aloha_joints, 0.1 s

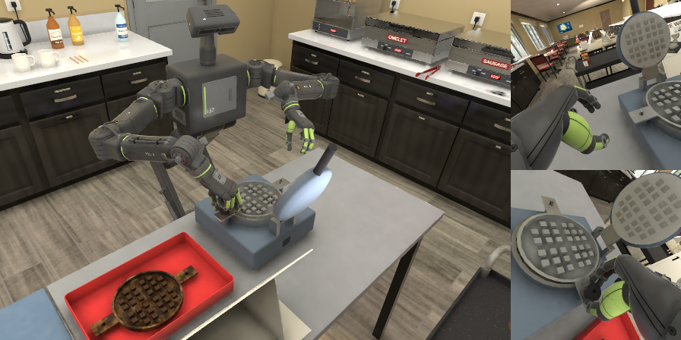R joints 79 62 -69 91 93 -66 -14, 538 -295 152, 0 0 -100, 75 66 -1, 31, tips 15 23 124, 24 69 126, 6 69 125, -10 40 66, -21 39 59. L joints 84 42 -76 129 39 -81 98, 482 56 207, 29 -37 -88, -96 -12 -26, 48, tips 15 -16 124, 24 -78 125, 7 -79 126, -10 -40 66, -21 -39 59. Torso joints 354. Base. Camera 1234 -796 877, -62 55 -56, 64 77 4
[1.469, 0.731, -1.323, 2.253, 0.689, -1.411, 1.715, 0.50, 0.015, -0.016, 0.124, 0.024, -0.078, 0.125, 0.007, -0.079, 0.126, -0.010, -0.040, 0.066, -0.021, -0.039, 0.059, 1.387, 1.078, -1.198, 1.592, 1.631, -1.156, -0.243, 0.32, 0.015, 0.023, 0.124, 0.024, 0.069, 0.126, 0.006, 0.069, 0.125, -0.010, 0.040, 0.066, -0.021, 0.039, 0.059, 0.354, 0.000, 0.000, 0.000]

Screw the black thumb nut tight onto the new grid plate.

[1.469, 0.731, -1.323, 2.254, 0.688, -1.411, 1.715, 0.50, 0.015, -0.016, 0.124, 0.024, -0.077, 0.125, 0.007, -0.079, 0.125, -0.010, -0.040, 0.066, -0.021, -0.039, 0.059, 1.387, 1.079, -1.198, 1.592, 1.632, -1.156, -0.243, 0.28, 0.015, 0.023, 0.124, 0.024, 0.064, 0.126, 0.007, 0.065, 0.125, -0.010, 0.040, 0.066, -0.022, 0.039, 0.059, 0.354, 0.000, 0.000, 0.000]
